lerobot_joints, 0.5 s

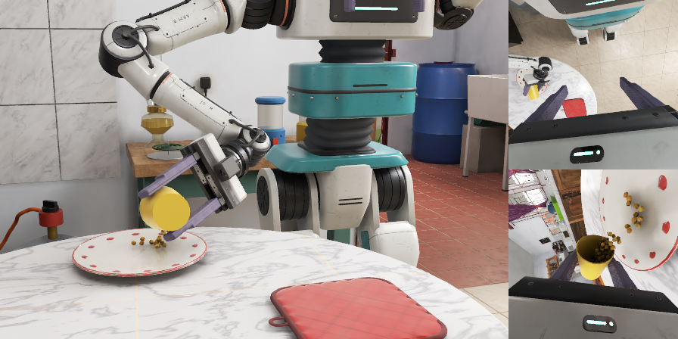R joints 46 67 -103 119 -18 -104 65, 407 -488 92, 63 -73 -27, 15 45 -88, 67. L joints 126 3 -81 91 -54 98 -87, 299 -60 419, 0 0 -100, 0 100 0, 128. Torso joints 374. Camera 1274 -580 348, -94 26 -21, 27 96 0
{"right_j1.pos": 46.3, "right_j2.pos": 67.3, "right_j3.pos": -103.0, "right_j4.pos": 119.0, "right_j5.pos": -18.2, "right_j6.pos": -103.6, "right_j7.pos": 65.4, "right_grip.pos": 52, "left_j1.pos": 125.7, "left_j2.pos": 2.7, "left_j3.pos": -81.3, "left_j4.pos": 90.6, "left_j5.pos": -53.9, "left_j6.pos": 98.3, "left_j7.pos": -86.6, "left_grip.pos": 100, "t1.pos": 374.5}

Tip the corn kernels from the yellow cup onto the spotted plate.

{"right_j1.pos": 49.9, "right_j2.pos": 69.8, "right_j3.pos": -100.6, "right_j4.pos": 110.5, "right_j5.pos": -16.2, "right_j6.pos": -91.8, "right_j7.pos": 71.7, "right_grip.pos": 48, "left_j1.pos": 125.7, "left_j2.pos": 2.7, "left_j3.pos": -81.2, "left_j4.pos": 90.6, "left_j5.pos": -53.8, "left_j6.pos": 98.3, "left_j7.pos": -86.6, "left_grip.pos": 100, "t1.pos": 374.1}
